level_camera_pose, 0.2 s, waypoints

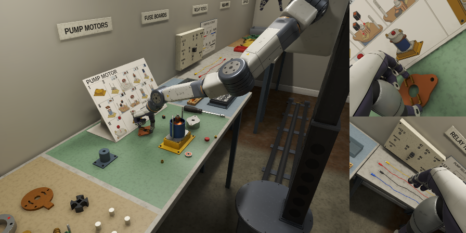R 592 114 1600, 0 100 0, -86 0 51, 96, tips 15 -12 123, 21 106 124, 4 106 125, -13 107 122, -28 104 102. L -135 583 959, -1 100 1, 86 1 -50, 34, tips 15 -13 124, 15 -80 125, 6 -44 69, -10 -40 61, -21 -40 56. Camera 608, 0 48 88, 100 0 0
R648528650500600500414500551096t500500500i500500500m500500500r500500500l500500500 L466646490499600501586501450034t500500500i500500500m500500500r500500500l500500500

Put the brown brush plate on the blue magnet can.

L466642490499600501586501450019t501484498i501516498m500500498r500500498l501499499
